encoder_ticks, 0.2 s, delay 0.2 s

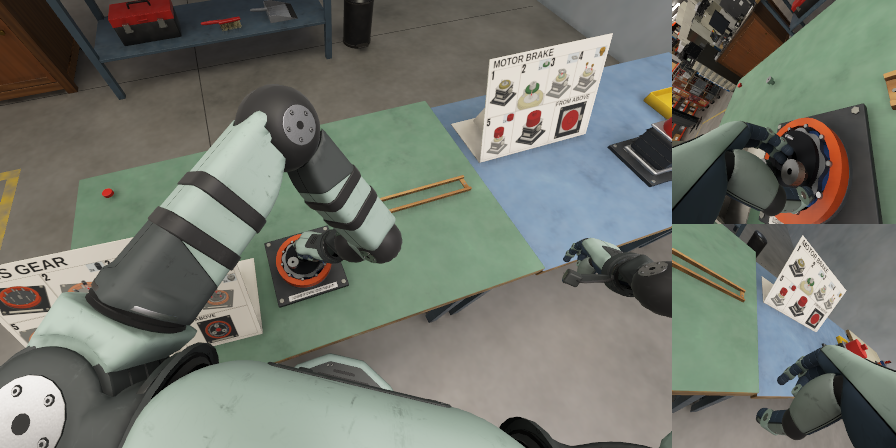R joints 148 31 -26 128 -10 24 -33, 421 -383 172, 1 0 -100, 98 -18 1, 20, tips 12 16 104, 13 62 105, 5 36 62, -8 34 55. L joints 105 -13 42 106 73 -7 95, 389 119 74, 0 0 -100, -26 -97 0, 38, tips 13 -14 105, 20 -64 105, 6 -64 106, -8 -34 55. Torso joints 801. Base. Head 12 60. Camera 120 11 717, 49 10 -87, 21 -98 0
3730,2403,1757,3508,1936,2319,1678,20,12,16,104,13,62,105,5,36,62,-8,34,55,3243,1900,2521,3249,2883,1973,3129,38,13,-14,105,20,-64,105,6,-64,106,-8,-34,55,801,0,0,2048,2184,2731

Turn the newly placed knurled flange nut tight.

3730,2404,1756,3508,1935,2319,1677,21,13,16,104,13,61,105,5,36,62,-8,34,55,3243,1899,2521,3249,2883,1973,3129,29,13,-20,105,20,-58,106,6,-62,105,-8,-34,55,801,0,0,2048,2183,2731
